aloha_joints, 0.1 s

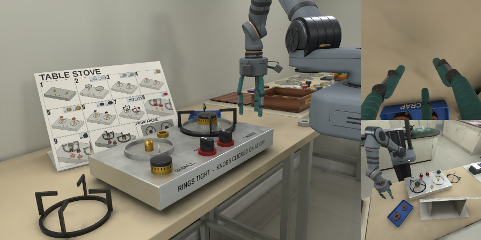R joints -4 39 36 114 -8 35 -116, 500 -186 61, 1 0 -100, -95 32 -1, 69. Torso joints 800. Camera -94 811 356, 68 -69 -27, -72 -69 -5
[-0.064, 0.675, 0.622, 1.994, -0.141, 0.603, -2.023, 0.54, 0.800]

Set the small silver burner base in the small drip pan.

[0.010, 0.733, 0.591, 2.087, -0.136, 0.537, -2.141, 0.54, 0.800]
